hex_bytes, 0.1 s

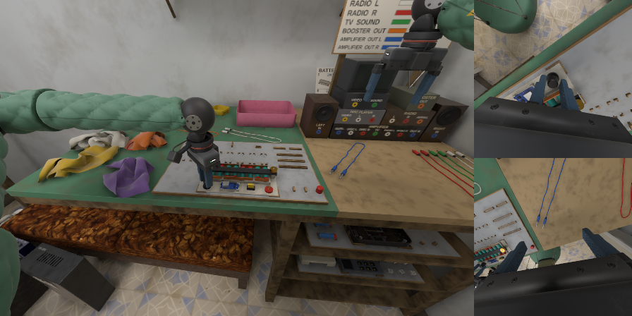R 436 144 501, 0 100 0, 98 0 -21, 110. L -97 367 406, 0 100 0, -62 0 78, 27. Base. Camera 1231, 0 57 82, 100 0 0

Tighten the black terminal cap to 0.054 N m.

8008008008008008000008027F780780280057EC1D800800800
